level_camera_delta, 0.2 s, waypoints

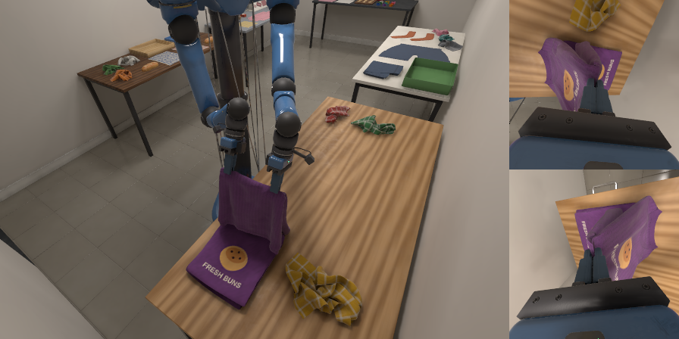R -118 649 691, -20 88 -42, 45 46 76, 6. L 46 648 595, -17 94 -30, -47 -34 -81, 4. Base. Camera 1798, -3 68 73, 100 4 0

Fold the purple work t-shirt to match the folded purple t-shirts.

R500500500500500500499 L500500500500500500496 B500500500
